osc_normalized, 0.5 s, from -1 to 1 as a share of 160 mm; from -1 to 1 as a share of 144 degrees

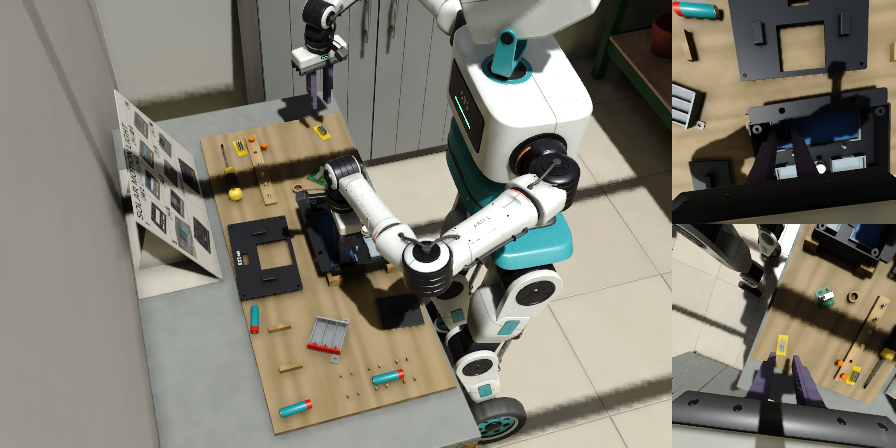R 389 -341 985, 0 0 -100, 94 33 0, 29. L 421 86 907, 0 0 -100, 7 -100 0, 25. Base. Camera 665 1165 2312, -13 -63 -76, -98 20 0

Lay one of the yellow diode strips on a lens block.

[0.000, -0.001, -0.003, 0.000, 0.000, 0.000, 0.54, 0.097, 0.451, 0.362, 0.002, -0.001, -0.055, 0.62, 0.000, 0.000, 0.000]
